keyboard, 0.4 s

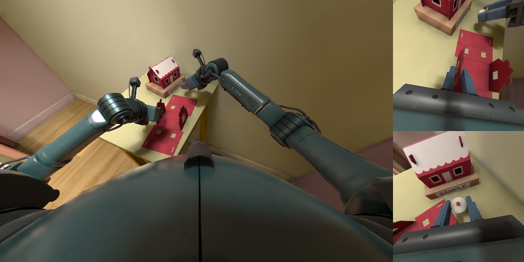R -49 391 539, -58 65 49, 65 1 76, 35. L -157 394 361, 20 75 63, 95 -1 -30, 17. Base. Camera 449, 0 83 56, 100 0 0

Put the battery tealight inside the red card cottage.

R> x3 L> d3 f14 w12 x5
